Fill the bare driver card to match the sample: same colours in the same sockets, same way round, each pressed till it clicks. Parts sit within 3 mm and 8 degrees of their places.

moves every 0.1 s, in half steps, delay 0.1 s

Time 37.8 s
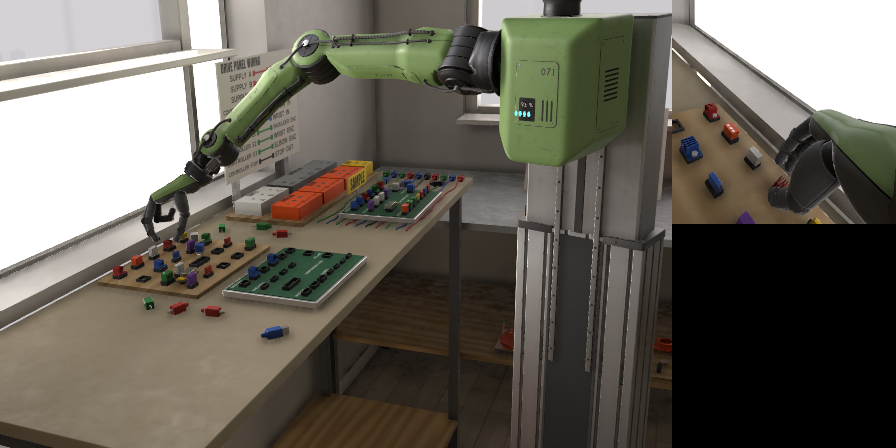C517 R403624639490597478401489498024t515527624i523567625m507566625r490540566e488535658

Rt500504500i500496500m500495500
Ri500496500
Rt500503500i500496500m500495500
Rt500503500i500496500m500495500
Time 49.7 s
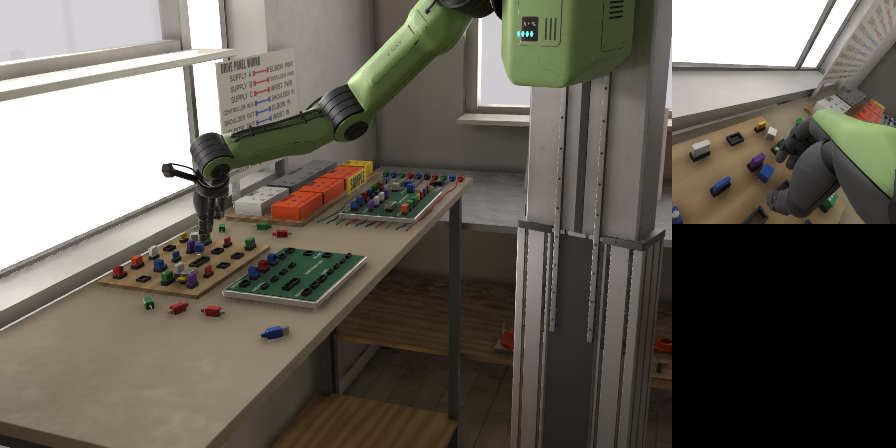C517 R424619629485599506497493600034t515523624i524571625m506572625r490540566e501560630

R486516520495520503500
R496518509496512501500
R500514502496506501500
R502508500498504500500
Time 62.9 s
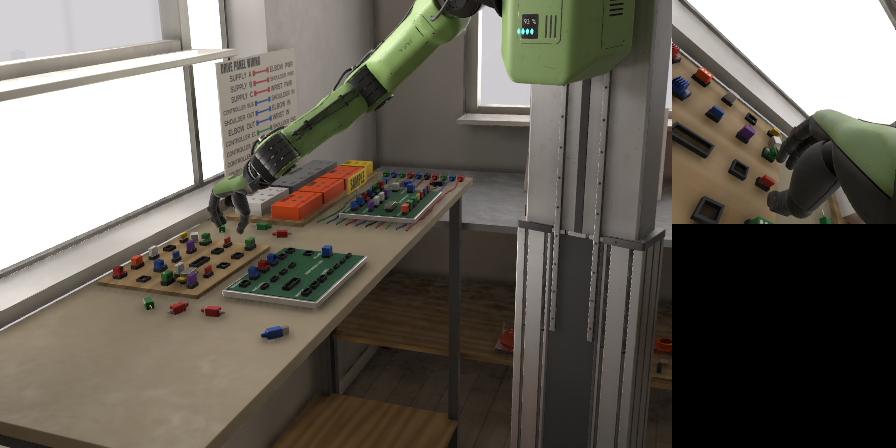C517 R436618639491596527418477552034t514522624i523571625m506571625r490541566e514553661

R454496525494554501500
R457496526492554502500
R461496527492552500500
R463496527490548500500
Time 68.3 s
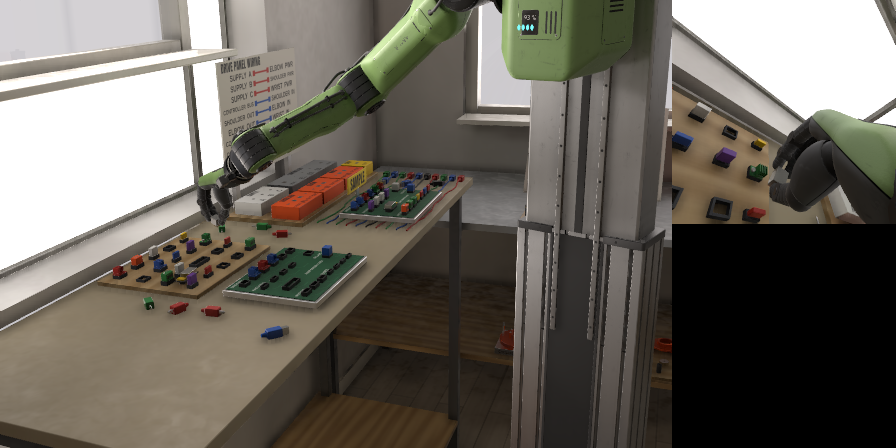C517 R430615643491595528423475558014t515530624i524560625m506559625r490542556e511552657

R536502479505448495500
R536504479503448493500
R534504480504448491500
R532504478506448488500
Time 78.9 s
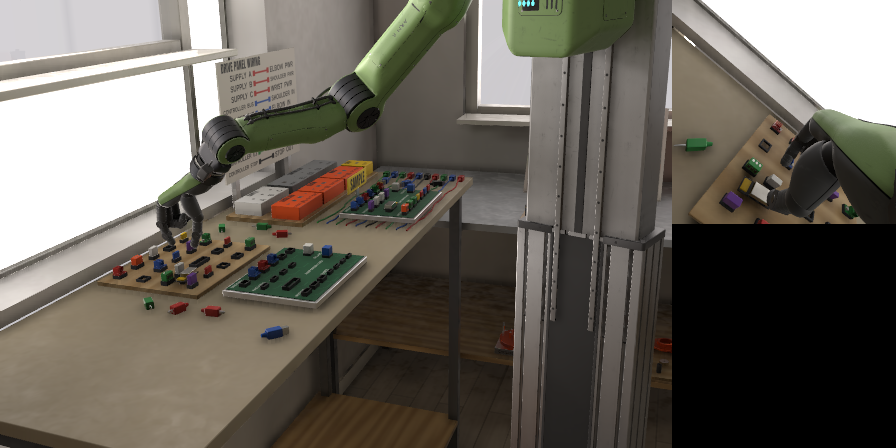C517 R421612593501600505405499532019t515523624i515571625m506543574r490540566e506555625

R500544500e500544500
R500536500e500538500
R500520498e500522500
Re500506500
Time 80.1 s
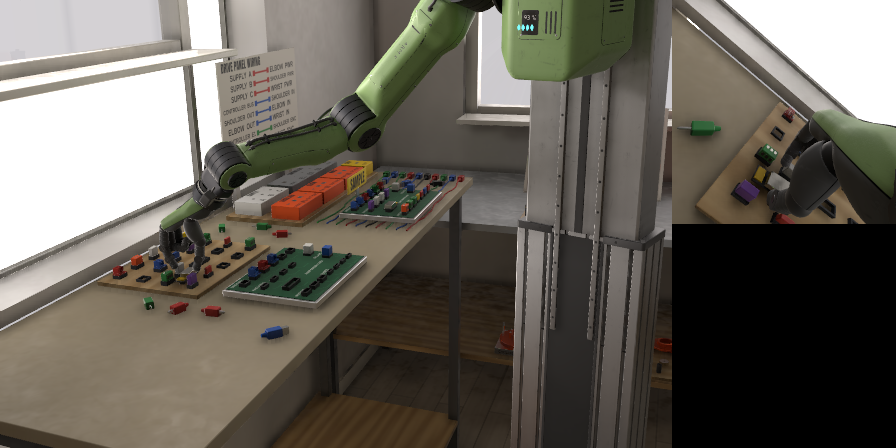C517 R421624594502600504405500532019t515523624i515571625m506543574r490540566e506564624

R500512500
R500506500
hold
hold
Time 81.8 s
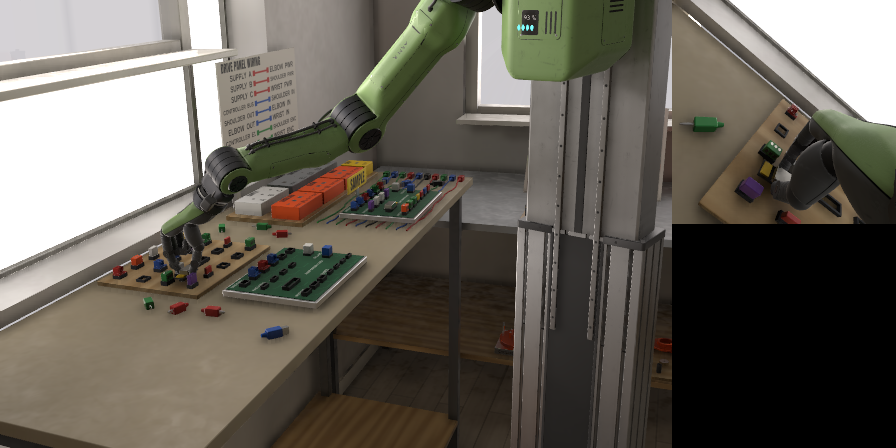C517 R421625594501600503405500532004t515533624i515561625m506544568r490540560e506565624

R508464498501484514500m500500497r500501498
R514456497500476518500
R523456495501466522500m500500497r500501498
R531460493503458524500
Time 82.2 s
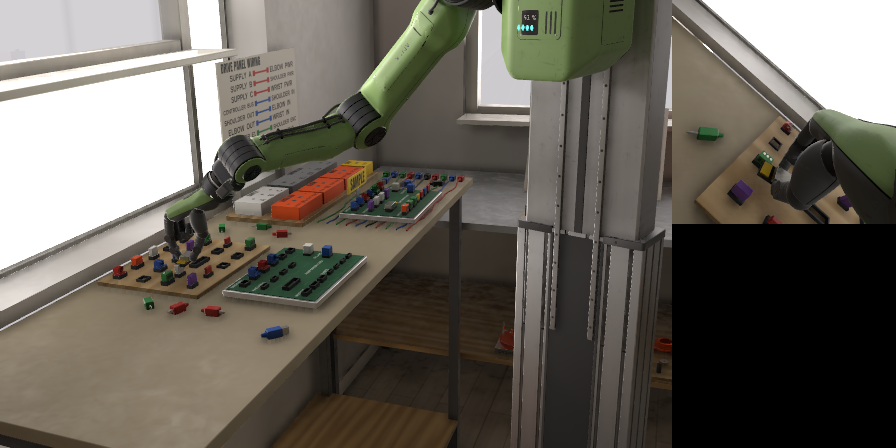C517 R422617593489599503402489519004t515533624i515561625m506544565r490541557e509565632

R537468490505452521500
R536474488505450521500m500501499r500501499
R534480488506448519500
R537484490506448517500
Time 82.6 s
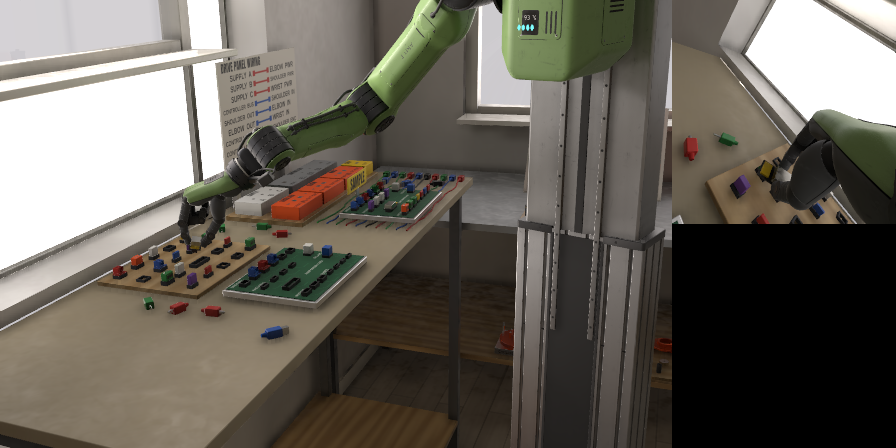C517 R429610591473596500405473485004t515533624i515561625m506544563r490543556e514561648

R537486492507448515500
R537484492507448515500
R537482492509448514500
R535480492509448514500
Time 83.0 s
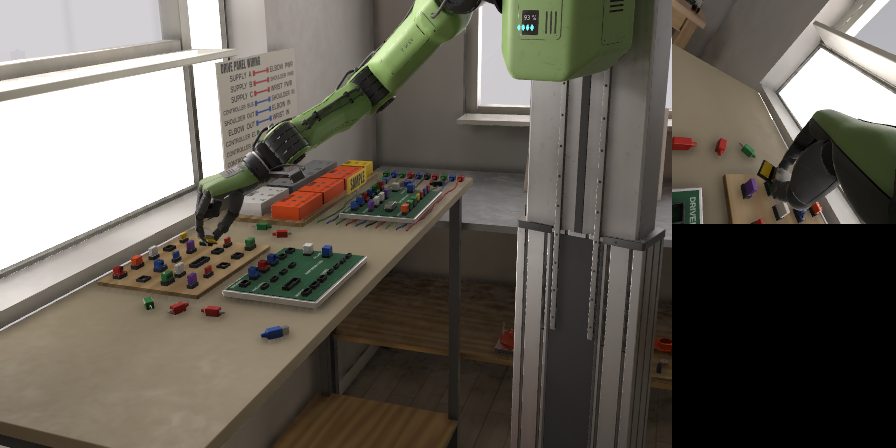C517 R435606589463593494421465450004t515533624i515561625m506545563r490543555e515552661

R534478494511448512500
R534478494511448512500
R534480494512448510500
R534478494512446510500
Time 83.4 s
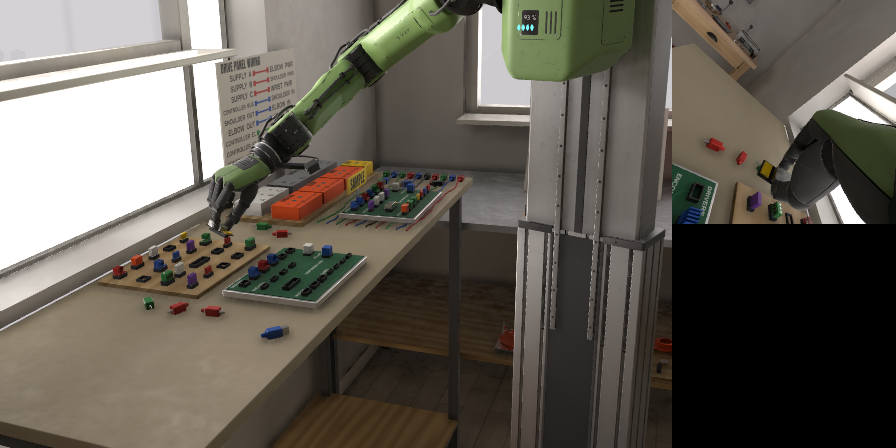C517 R442602588458590486448464422004t515533624i515561625m506545563r490543555e512539669

R534478494514448507500
R532478495516448507500
R531478493516448507500
R529478491517448504500
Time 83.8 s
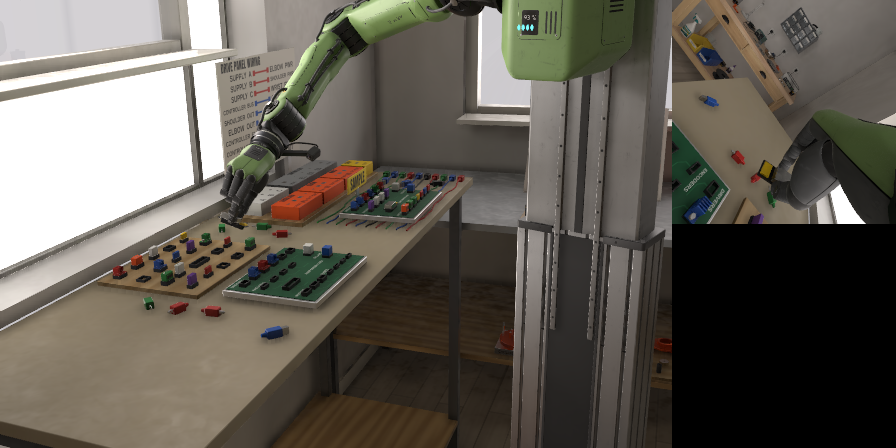C517 R449598586459589480483471406004t515533624i515561625m506545563r490543555e504523671

R529480491517448502500
R529480491518448500500
R526480490518448500500
R528480488518448500500
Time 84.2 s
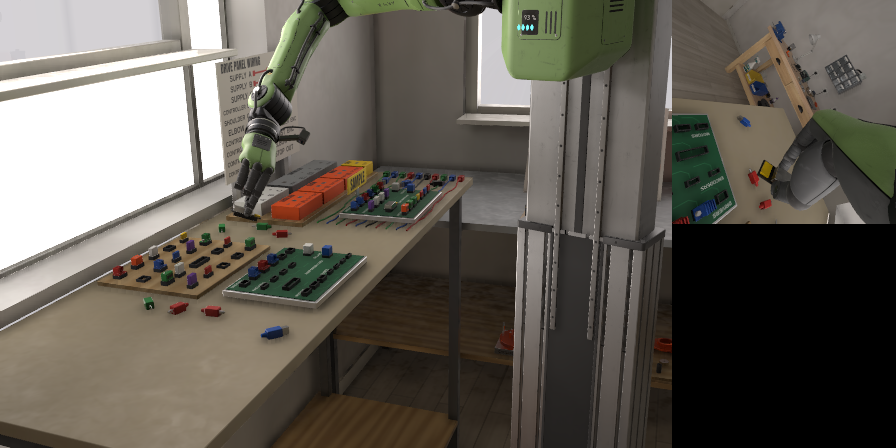C517 R455594584465591477520483403004t515533624i515561625m506545563r490543555e494506665

R528482488518448498500
R528480488520450496500
R528480488519450494500
R529480485521450491500
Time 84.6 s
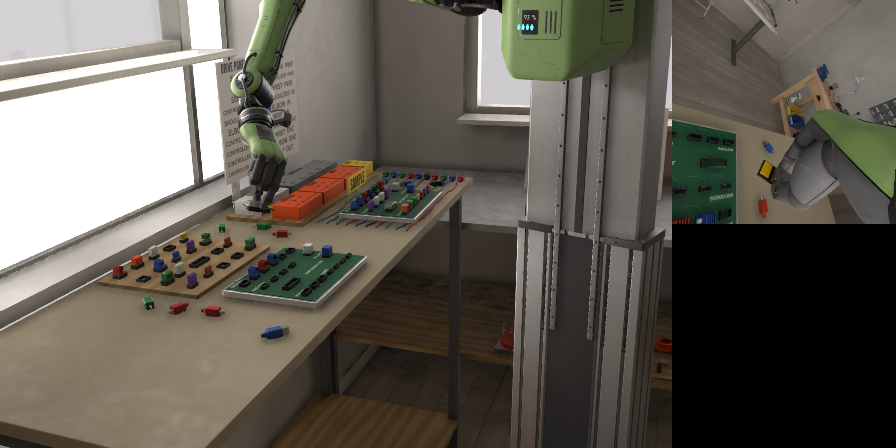C517 R461590582475594478554495416004t515533624i515561625m506545563r490543555e484491651

R531480485520450489500
R529480485520452487500
R528480488520454487500
R524482488518460488500
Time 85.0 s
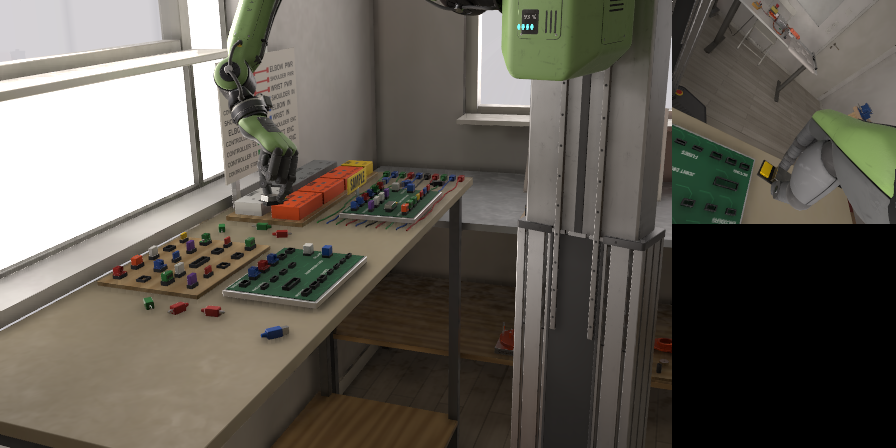C517 R468586579489598485579500439004t515533624i515561625m506545563r490543555e478480632

R521486491516468488500
R515488495512476491500
R509492496509484494500
R505494497505490495500
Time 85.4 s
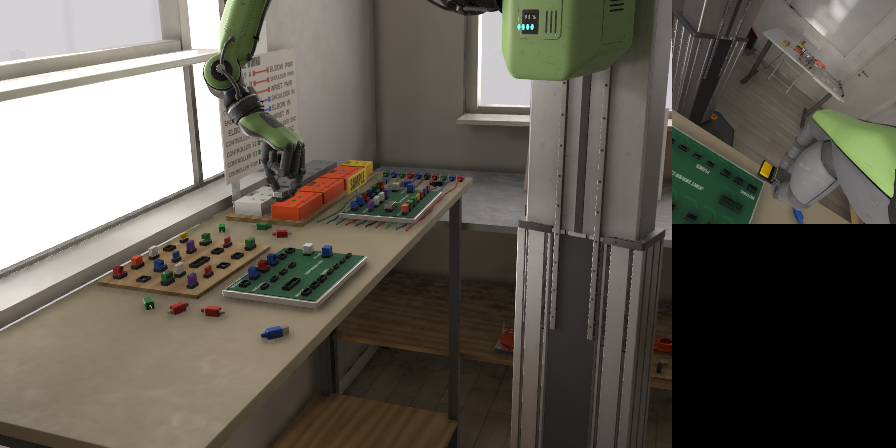C517 R472583578499600494591499458004t515533624i515561625m506545563r490543555e477476616

R504498499503496497500
hold
hold
hold
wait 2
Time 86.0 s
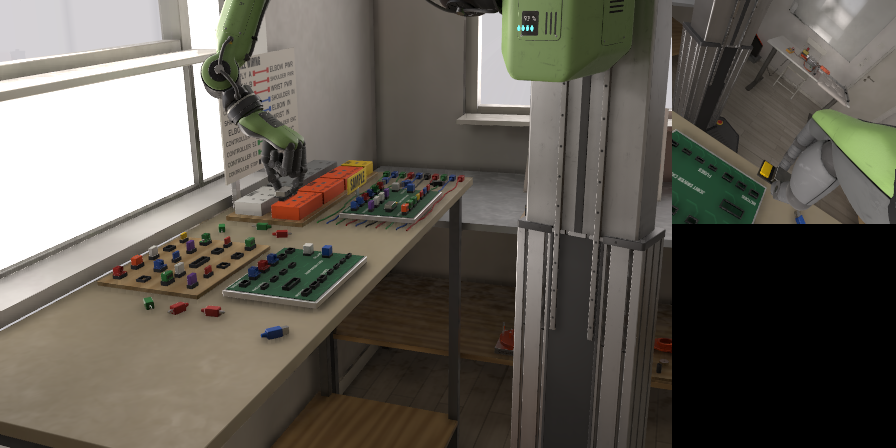C517 R472583577501600496592498460004t515533624i515561625m506545563r490543555e477476612

R502500502t503514496i503486495
hold
hold
hold
hold
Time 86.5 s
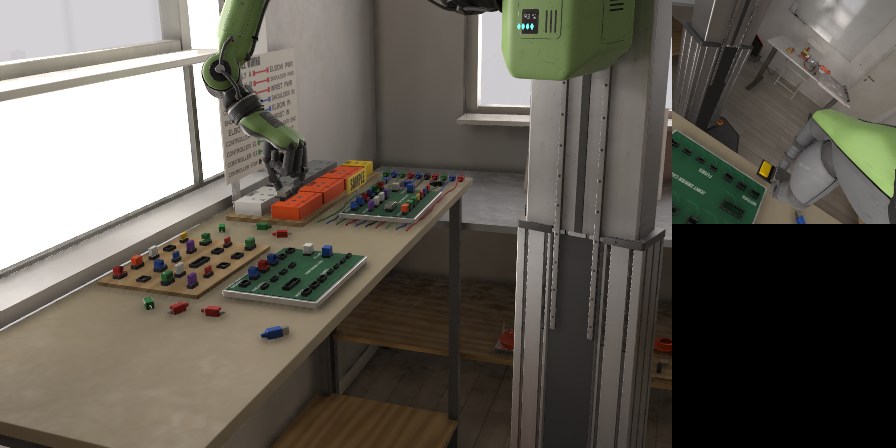C517 R473583578500600496592498460004t516533624i517561625m506545563r490543555e477475613

R500502498
R500512498e500512500
R500524500e500526500
R500538500e500536500
R500550500e500546498
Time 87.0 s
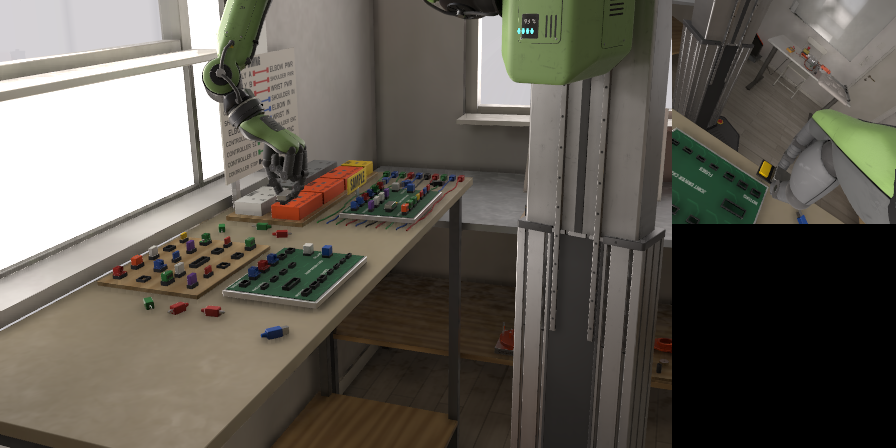C517 R473586578500600496592498460004t516533624i517561625m506545563r490543555e477478613

R500558498e499550496
R500556498e499548496
R500550498e500546498
R500548498e500546500
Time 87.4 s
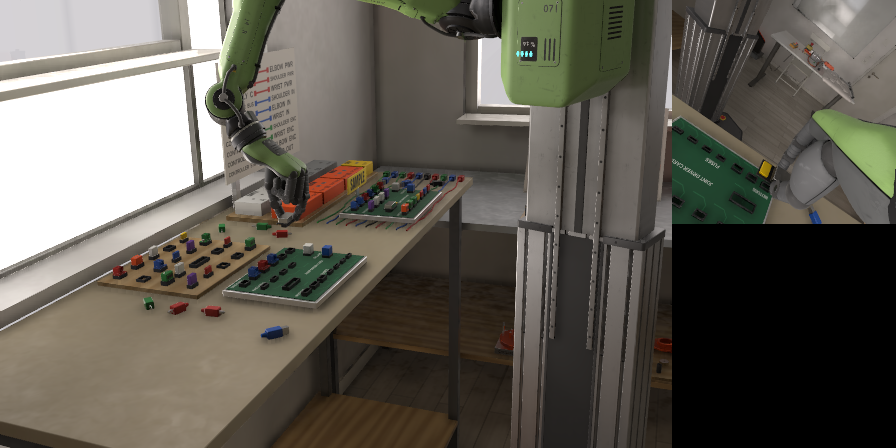C517 R473597578500600497592499461004t516533624i517561625m506545563r490543555e477488612

R500546498e500546500
R500548498e500546500
R499548496e500546500
R499550496e500546500
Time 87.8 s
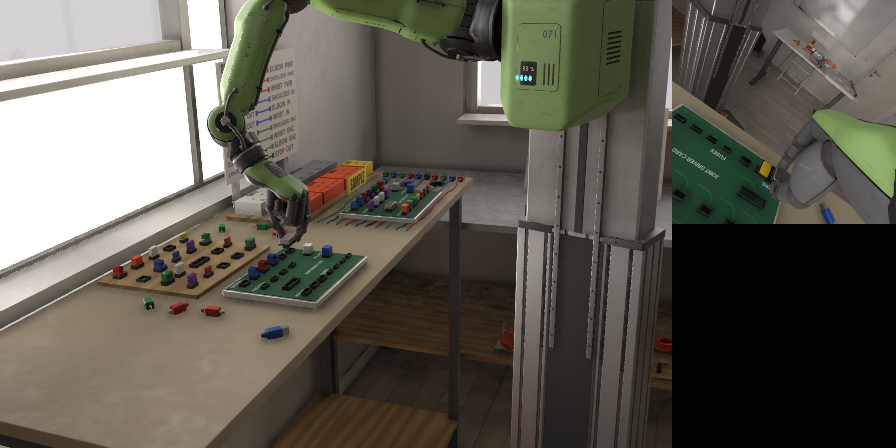C517 R473606578500600497592499461004t516533624i517561625m506545563r490543555e477498612

R500548498e500546500
R500548498e500546500
R500546498e500546500
R500538498e500542502
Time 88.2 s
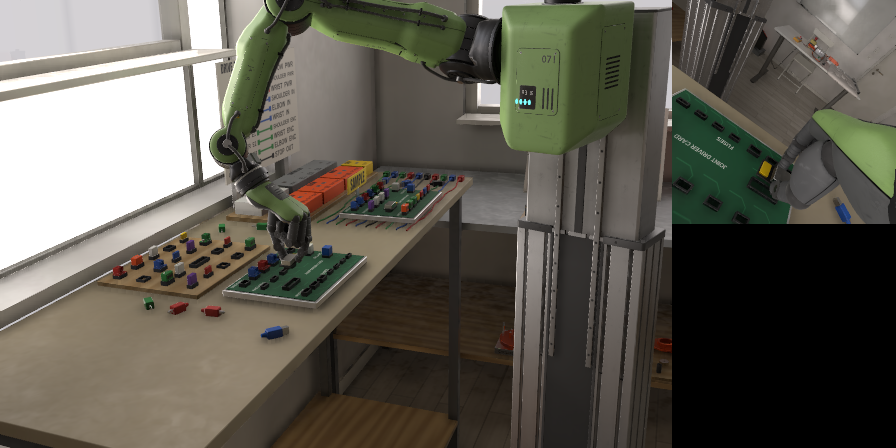C517 R473616578500600497592499461004t516533624i517561625m506545563r490543555e477508612

R500526498e500532502
R500512498e500516502
hold
hold
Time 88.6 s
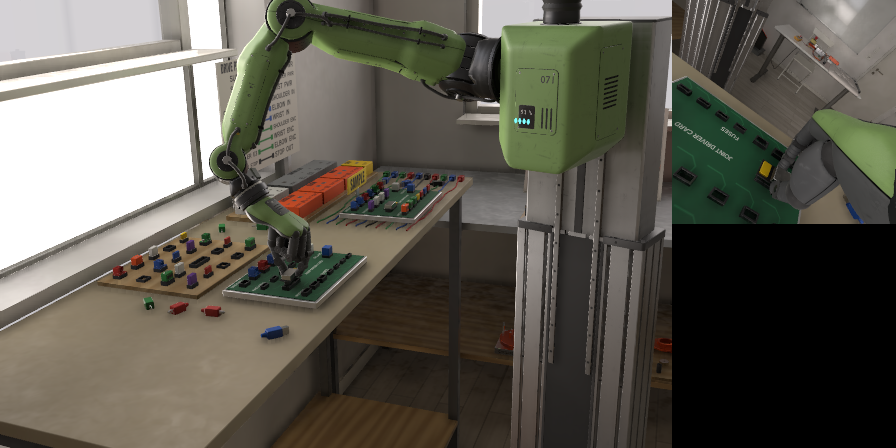C517 R472622577501600496592498460004t516533624i517561625m506545563r490543555e477515613

hold
hold
R498490500501500496500
R498480500501502494500
R498476498501504494500
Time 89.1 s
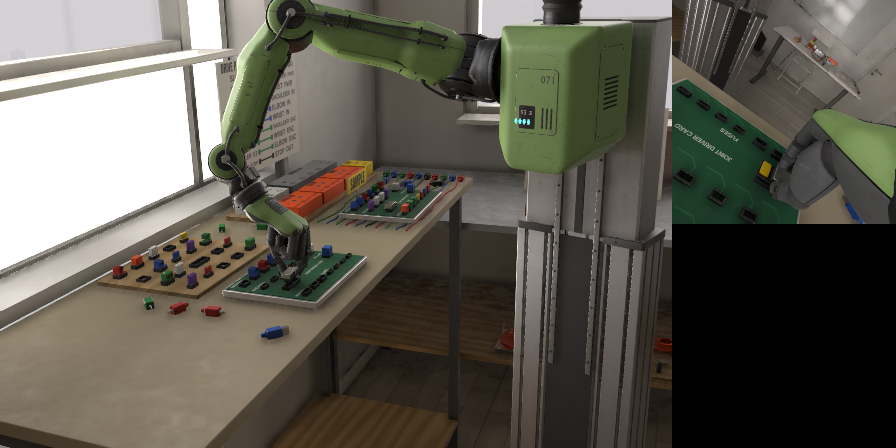C517 R472621577502600497592497460004t516533624i517561625m506545563r490543555e477515613

R498482500501504494500
R498488500
hold
hold
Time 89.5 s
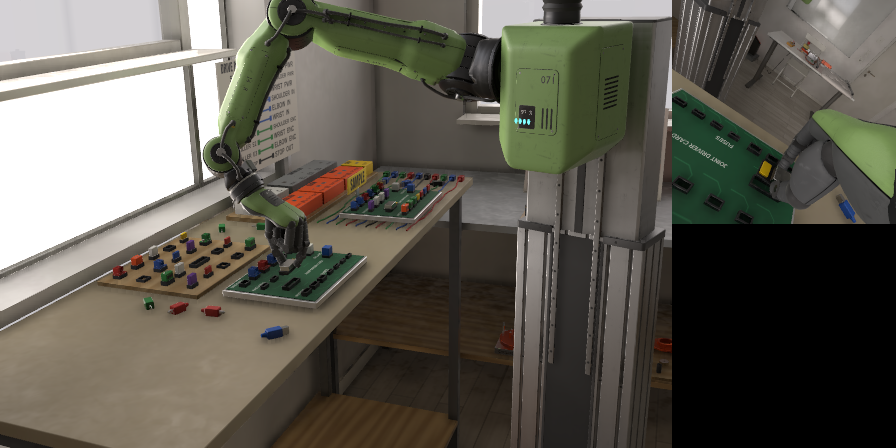C517 R472617577505600497591494458004t516533624i517561625m506545563r490543555e477514614

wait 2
R502502500
R502510500e500508498
R500520500e500520498
R500526498e500528498
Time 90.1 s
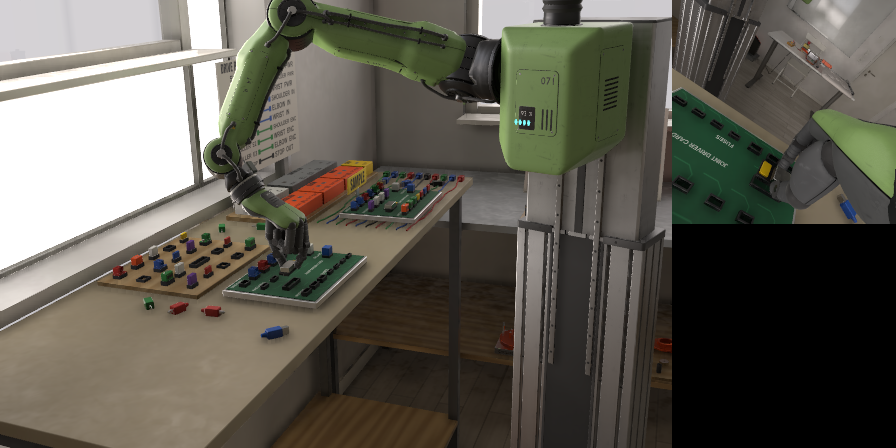C517 R472619578505600497591494458004t516533624i517561625m506545563r490543555e477514614

R500520498e500520498
hold
hold
hold
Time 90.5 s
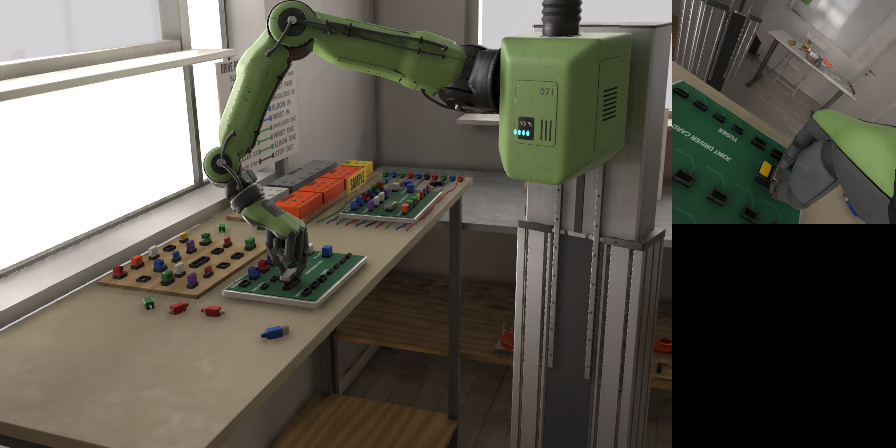C517 R472622577505600497591494459004t516533624i517561625m506545563r490543555e477518614

hold
hold
R500504502493502504500
R500508502487504507500
R500510502489504507500
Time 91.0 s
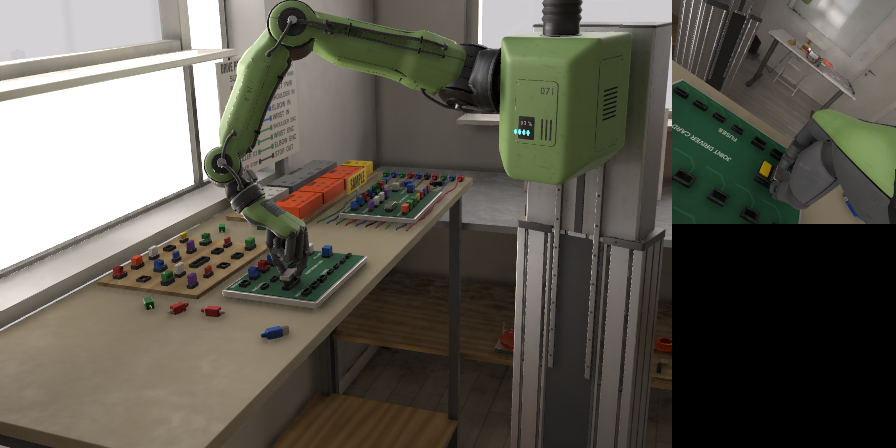C517 R472622577505600495591494458004t516533624i517561625m506545563r490543555e477518615

R500508502495502505500
R500506500
Rt503513496
hold
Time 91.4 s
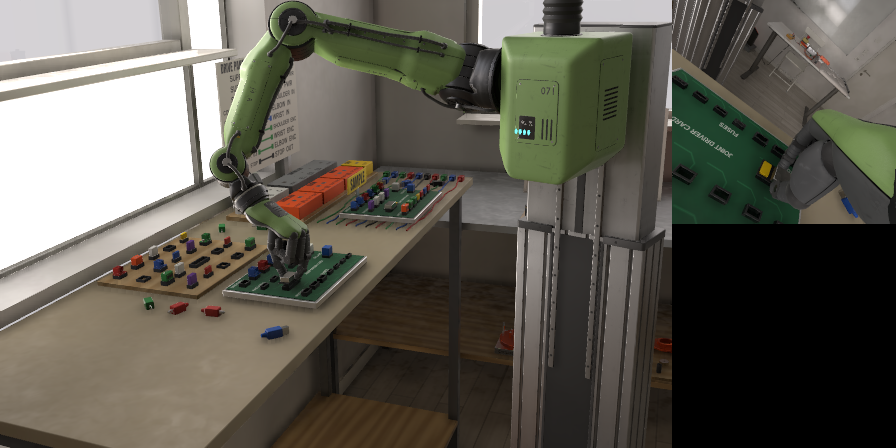C517 R472624577501599490590495457004t516533624i517561625m506545563r490543555e477519618

hold
R498508502500500502500
R498514502501500504500
R498518502503500503500
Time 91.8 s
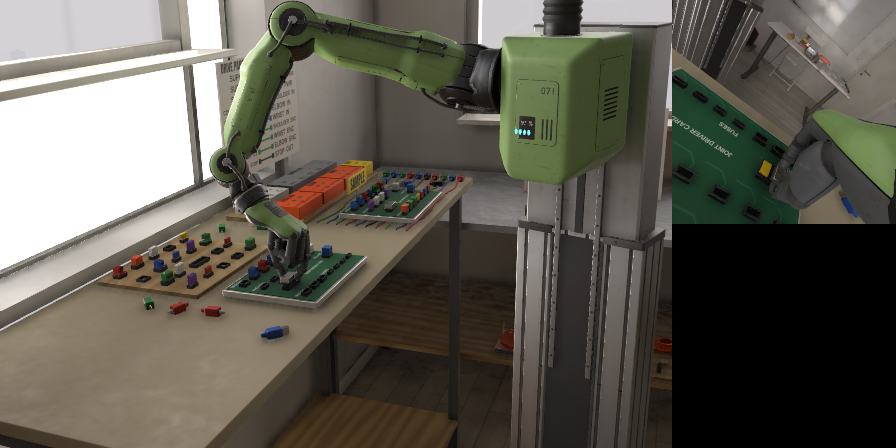C517 R472624577501599490590495457004t516533624i517561625m506545563r490543555e477519618

R497520503503500505500
R497520503
Rt500514495i501486495
Rt500511497i500489497
